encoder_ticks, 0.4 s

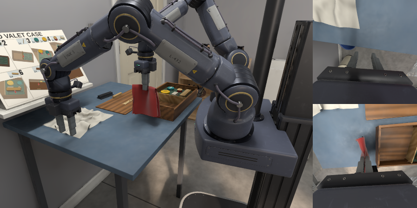R joints -24 36 14 100 -28 60 62, 412 -1 173, 1 1 -100, -16 -99 -1, 3. L joints 11 51 6 67 -28 62 -90, 595 295 83, 0 0 -100, -99 11 0, 40. Torso joints 538. Base. Camera 106 796 451, 28 -88 -39, -95 -31 1
1780,2463,2202,3181,1726,2726,2754,3,2173,2627,2114,2811,1733,2756,1019,40,538,0,0,2048

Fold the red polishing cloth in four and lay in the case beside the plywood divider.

1867,2380,2173,3324,1709,2641,2689,4,2172,2627,2113,2811,1732,2756,1019,40,538,0,0,2048
